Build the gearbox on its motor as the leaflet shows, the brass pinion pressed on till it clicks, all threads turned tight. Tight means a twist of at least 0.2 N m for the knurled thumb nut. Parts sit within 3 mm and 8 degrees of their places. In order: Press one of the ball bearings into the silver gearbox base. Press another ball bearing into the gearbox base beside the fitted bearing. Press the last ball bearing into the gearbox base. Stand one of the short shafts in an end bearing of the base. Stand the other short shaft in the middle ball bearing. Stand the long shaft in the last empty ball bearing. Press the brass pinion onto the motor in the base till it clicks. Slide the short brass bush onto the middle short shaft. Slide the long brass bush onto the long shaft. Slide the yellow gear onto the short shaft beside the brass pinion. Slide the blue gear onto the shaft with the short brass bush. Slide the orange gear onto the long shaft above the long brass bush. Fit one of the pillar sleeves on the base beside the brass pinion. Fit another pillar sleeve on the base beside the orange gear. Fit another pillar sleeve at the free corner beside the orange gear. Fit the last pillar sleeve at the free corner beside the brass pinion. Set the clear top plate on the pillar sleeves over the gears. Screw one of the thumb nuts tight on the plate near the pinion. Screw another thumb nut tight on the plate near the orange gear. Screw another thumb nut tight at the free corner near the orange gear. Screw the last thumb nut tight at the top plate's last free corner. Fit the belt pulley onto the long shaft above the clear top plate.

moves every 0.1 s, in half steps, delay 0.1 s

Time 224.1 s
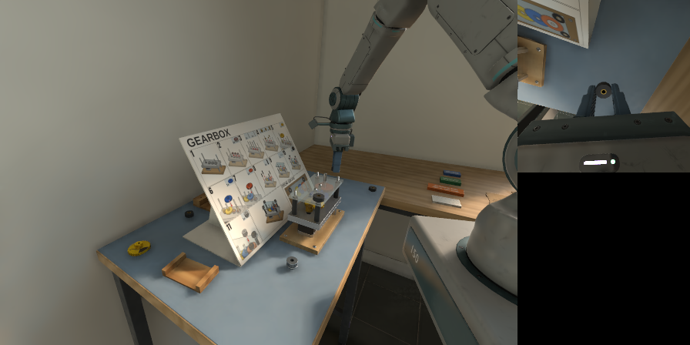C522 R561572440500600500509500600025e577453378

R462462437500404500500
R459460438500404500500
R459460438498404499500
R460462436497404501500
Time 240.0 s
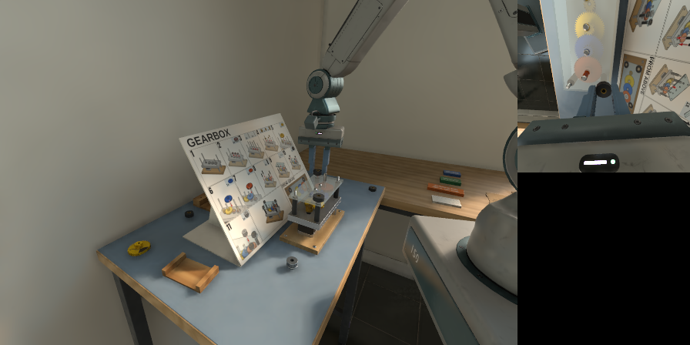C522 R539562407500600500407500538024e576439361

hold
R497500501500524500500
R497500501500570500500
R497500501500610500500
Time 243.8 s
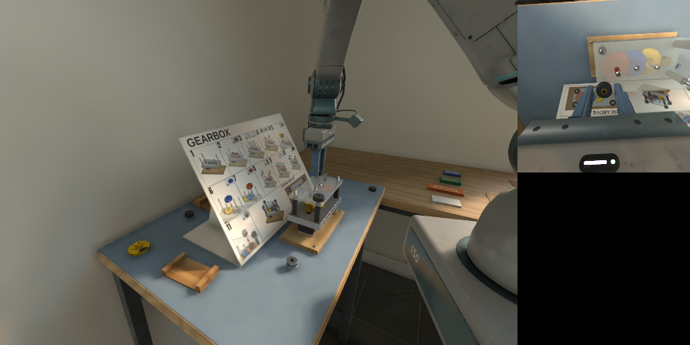C522 R538562407500600500448500414033e538444343

R501500503502386501500
R502500501500374500500
R500500500500372500500
R500500500500372500500
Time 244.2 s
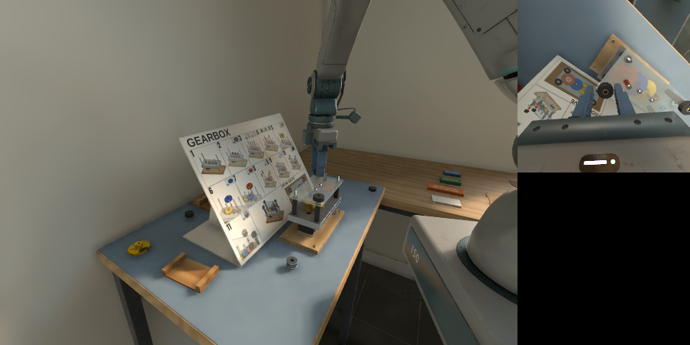C522 R538562408500600500525500403033e544441346

R500498500499374502500
R500498500499374502500
R500500500500374500500
R501500498500372500500
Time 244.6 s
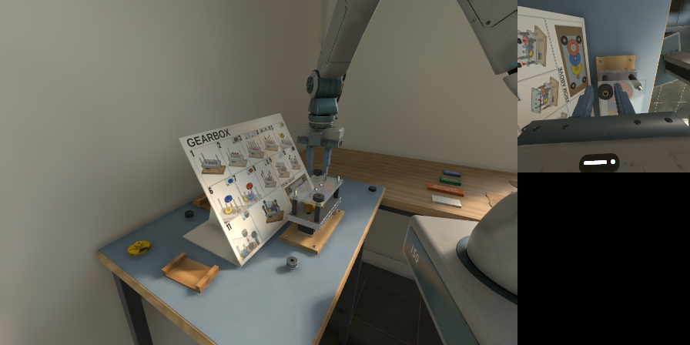C522 R538562408500600500591500458033e552439349

R501500498500372500500
R500500500499372502500
R500500500499374502500
R500500500500374500500
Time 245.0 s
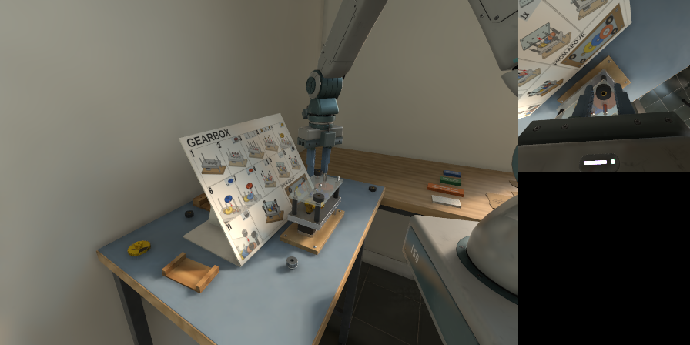C522 R538562407500600500589500546033e559438353

R500500500502372501500
R500500500499372502500
R500500500499374502500
R500500500500374500500
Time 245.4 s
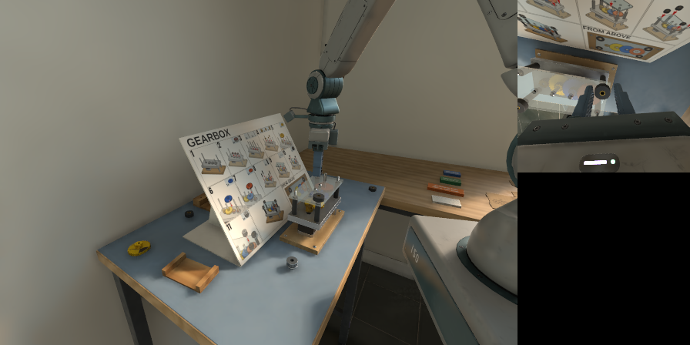C522 R538562408500600500520500598033e566438356

R500500500502372501500
R500500500500372500500
R500500500500374500500
R500500500499376502467
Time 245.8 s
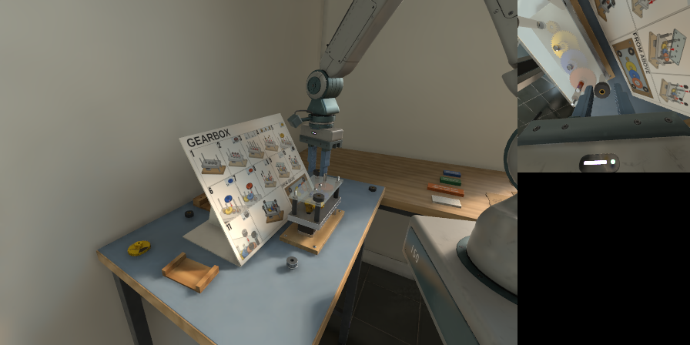C522 R538562408501600500436500577033e572438359

R501500498499410502500
R500500500500458500500
R498500503502490501500
hold
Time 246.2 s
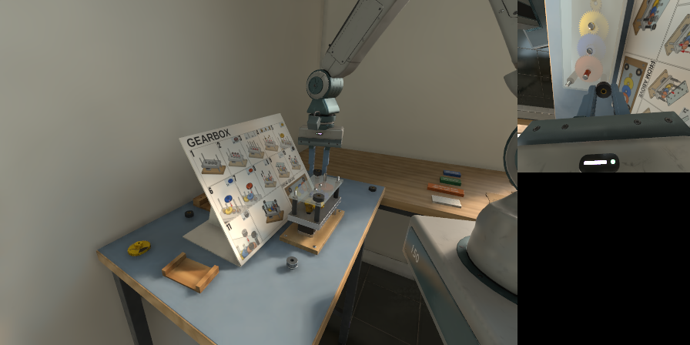C522 R538562407500600500406500535023e577439361

R499500502500536500500
R499500502500586500500
R499500502500618500500
R496500502501628498500
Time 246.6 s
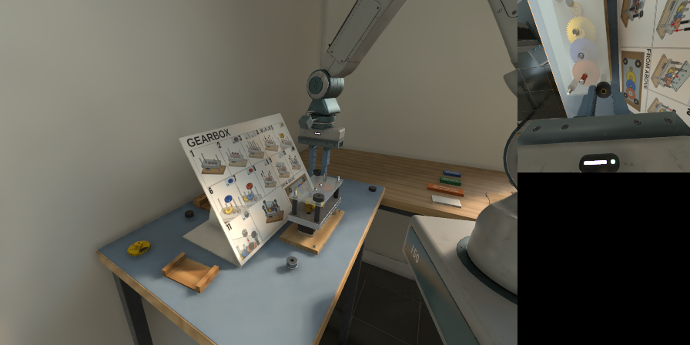C522 R539562407500600500424500566023e575438360

R496500502501630498500
R496500502501632498500
R495500504500632500500
R497500505500632500500
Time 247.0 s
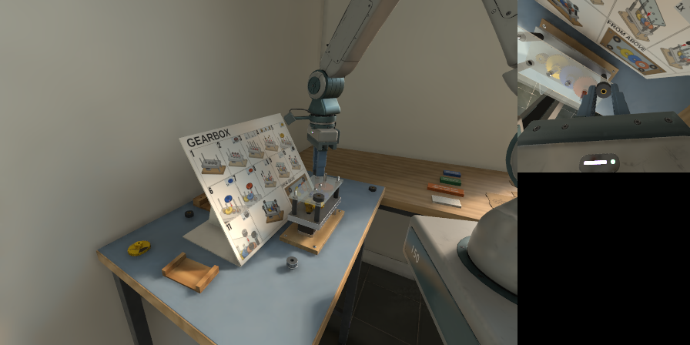C522 R539562407500600500504500600023e568438357

R497500505500630500500
R496500507500630500500
R496500507500632500500
R496500507501632498500e470504488
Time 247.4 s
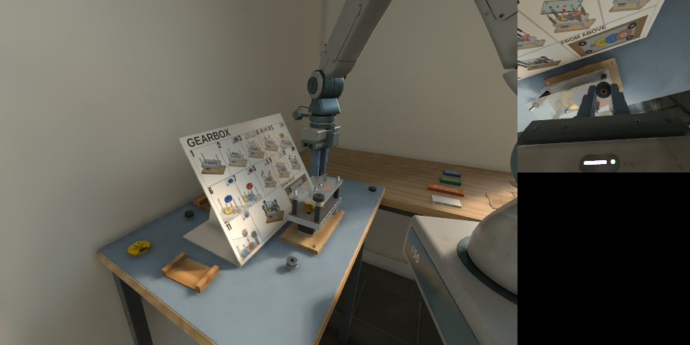C522 R539562407500600499580500560023e562438353

R497500508501632498500e470504488
R497500508501630498500
R497500508503632499500
R497500508501632498500
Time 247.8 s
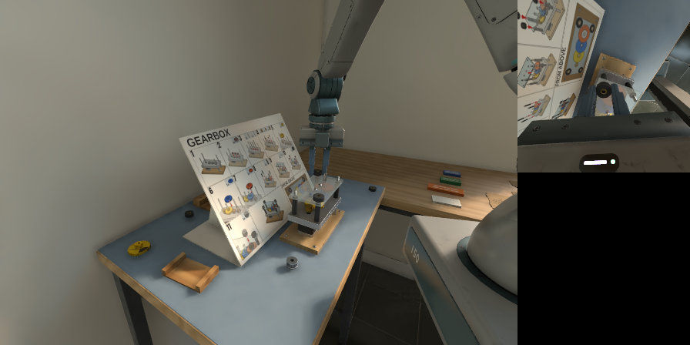C522 R538562406500600499597500475023e556438351

R499500509501632498500
R500500507501630498500
R500500507501630498500
R500500507501632498500
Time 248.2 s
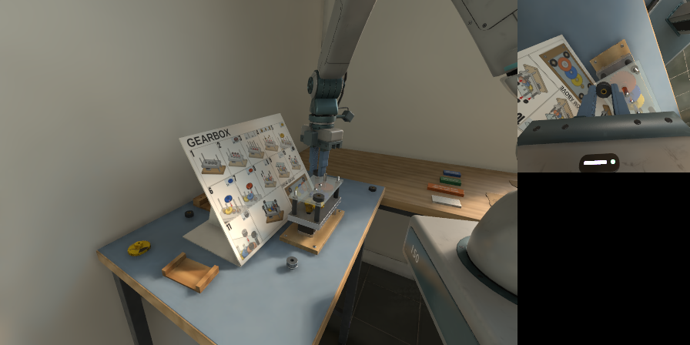C522 R538562407499600499541500409023e549440348

R500500507499632497500
R501500506499628497500
R501500506501594498500
R501500506501546498500
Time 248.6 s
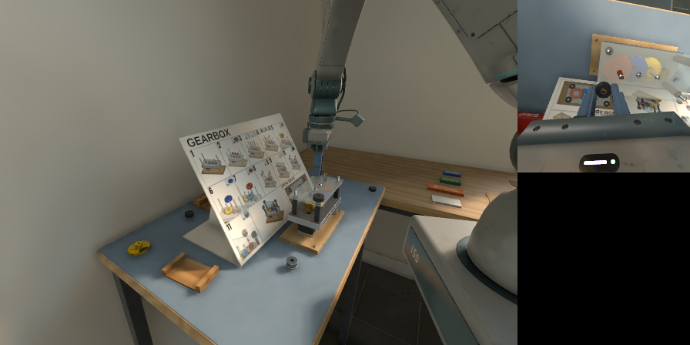C522 R538562407499600500456499410023e540443344

R500500504501514498500
hold
hold
R500500500500500500500
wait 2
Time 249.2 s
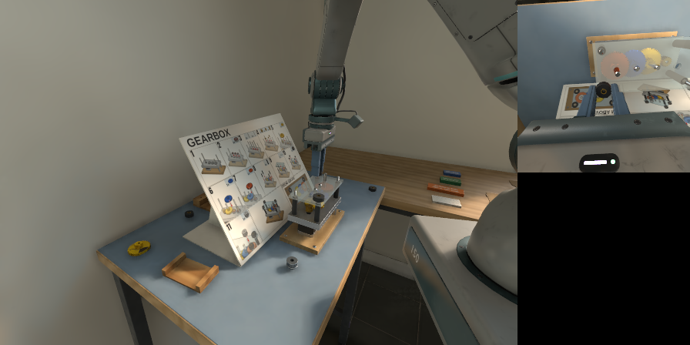C522 R538562407499600500447500415023e538444343

hold
hold
R500500500500500500510
hold
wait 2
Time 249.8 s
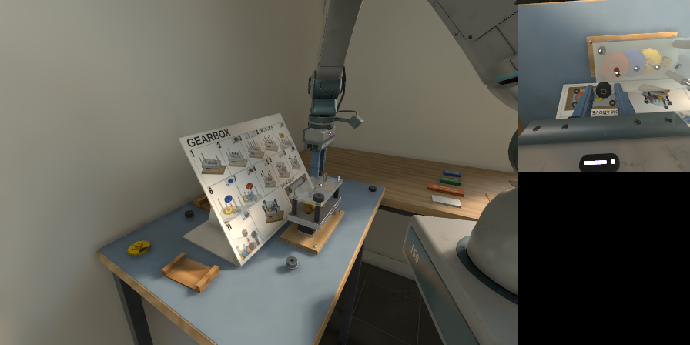C522 R538562407500600500447500415033e538444343

R501500503500486500500
R501500503500456500500
R501500503500422500500
R501500503502394501500
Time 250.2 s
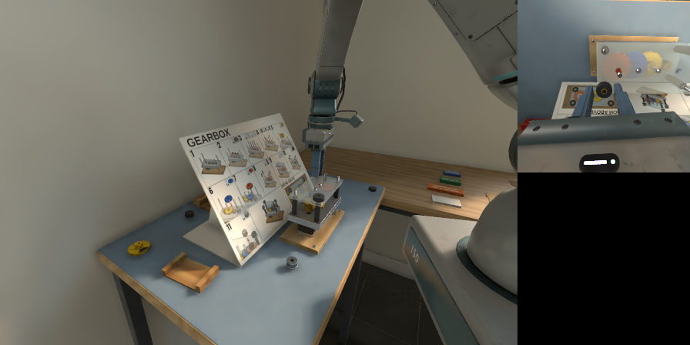C522 R538562407500600500459500409033e539443344

R502500501502380501500
R500498500500374500500
R500498500500372500500
R500500500500372500500
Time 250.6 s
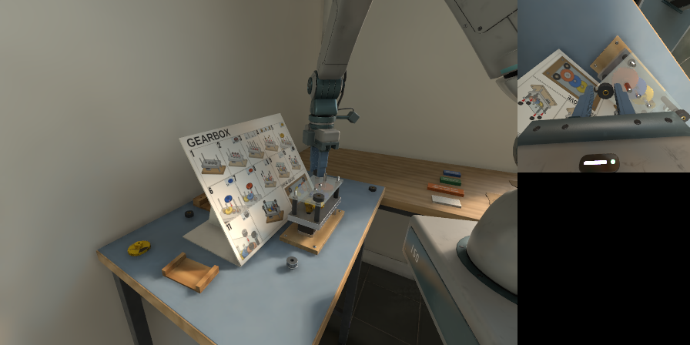C522 R538562407500600500536500407033e546441347

R501500498500374500500
R501500498500374500500
R500500500499372502500
R500500500499372502500
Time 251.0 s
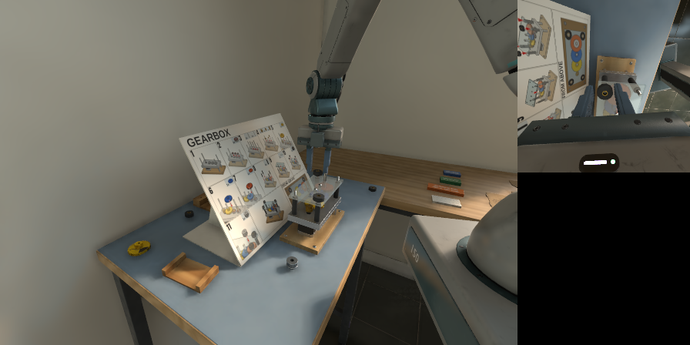C522 R538562407500600500596500470033e554439350

R500500500500374500500
R500500500502374501500
R500500500500372500500
R500500500500372500500
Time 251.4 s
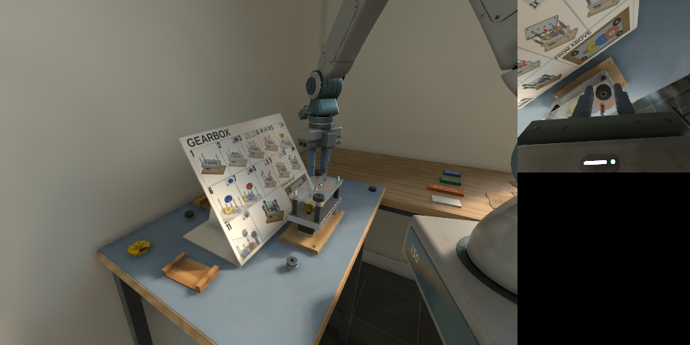C522 R538562407500600500583500556033e561438353

R500500500500372500500
R500500500499374502500
R500498500499374502500
R500500500500374500500
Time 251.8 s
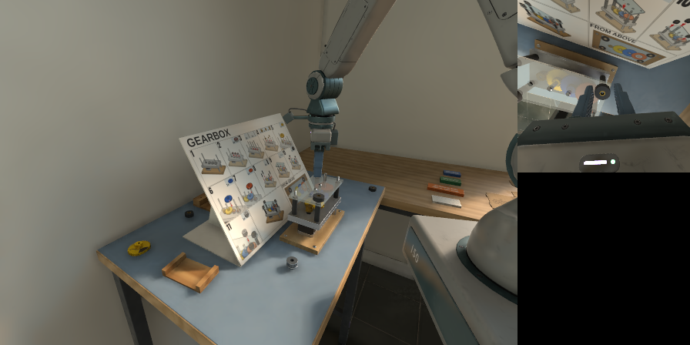C522 R538562408500600500507500600033e567438357

R501500498502372501500
R501500498500372500500
R500500500500374500500
R499500502499374502500
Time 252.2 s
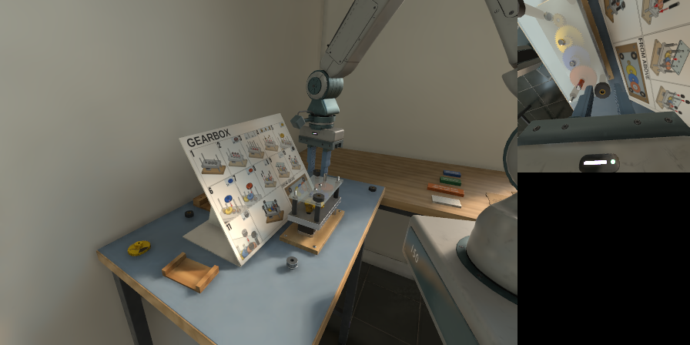C522 R538562407500600500427500568033e574438360

R500500500499382502500
R500500500500400500500
R498500499500432500500
R498500499500468500500
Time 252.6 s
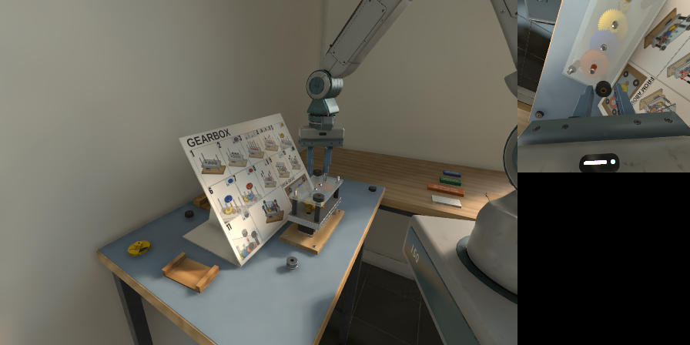C522 R538562408500600500400500493033e580440363

hold
hold
R500500500
R500500500500500500467
hold
